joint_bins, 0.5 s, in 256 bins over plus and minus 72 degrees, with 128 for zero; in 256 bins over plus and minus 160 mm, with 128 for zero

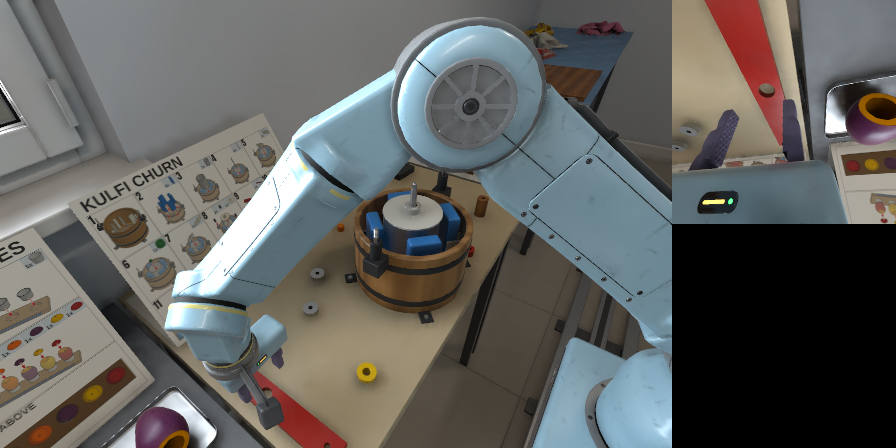R joints -21 45 16 95 -29 49 31, 530 288 57, 0 0 -100, -1 100 0, 55. Torso joints 473. Base. Camera 243 393 564, 52 -59 -62, -78 -62 -6

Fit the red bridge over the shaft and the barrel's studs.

127 133 126 129 128 122 131 194 128 128 128 128
